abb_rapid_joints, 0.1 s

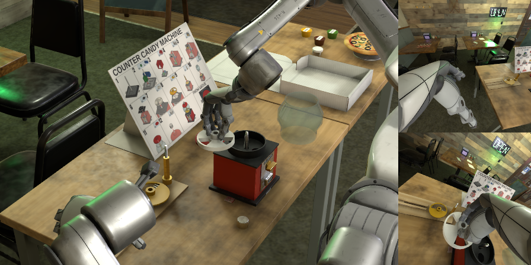R joints 112 57 -100 117 -109 70 -72, 564 -110 240, 4 10 -99, 95 -30 1, 17, tips 16 33 134, 25 65 136, 6 67 135, -11 61 131. L joints -3 78 43 105 -78 85 -148, 443 449 392, 8 -54 -84, -99 -14 0, 104, tips 9 10 133, 25 -112 135, 6 -113 135, -11 -113 131. Torso joints 655. Base. Camera -109 1046 1092, 45 -71 -54, -85 -53 0
T_ROB_R: MoveAbsJ [112.2,56.9,-100.3,117.3,-109.2,70.3,-71.5], vmax, fine, tool0;
T_ROB_R: g_MoveTo 16.7;
T_ROB_R: Set_thumb [15.7,33.1,133.8];
T_ROB_R: Set_index [25.4,65.4,135.7];
T_ROB_R: Set_middle [6.0,66.6,135.1];
T_ROB_R: Set_ring [-10.9,60.5,131.4];
T_ROB_L: MoveAbsJ [-2.7,78.2,43.0,104.5,-78.1,85.5,-147.9], vmax, fine, tool0;
T_ROB_L: g_MoveTo 103.7;
T_ROB_L: Set_thumb [8.8,9.9,133.1];
T_ROB_L: Set_index [24.9,-112.4,134.9];
T_ROB_L: Set_middle [6.5,-112.6,135.3];
T_ROB_L: Set_ring [-11.4,-113.3,131.3];
Set_torso [655.3];
Set_base [0.0,0.0,0.0];

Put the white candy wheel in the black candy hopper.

T_ROB_R: MoveAbsJ [112.2,64.4,-102.0,121.3,-110.5,69.3,-74.2], vmax, fine, tool0;
T_ROB_R: g_MoveTo 1.4;
T_ROB_R: Set_thumb [14.7,49.0,128.8];
T_ROB_R: Set_index [23.8,54.8,132.0];
T_ROB_R: Set_middle [6.0,61.7,133.1];
T_ROB_L: MoveAbsJ [-2.7,78.1,43.1,104.5,-78.1,85.5,-148.0], vmax, fine, tool0;
T_ROB_L: Set_middle [6.5,-112.5,135.3];
Set_base [0.0,0.1,0.0];
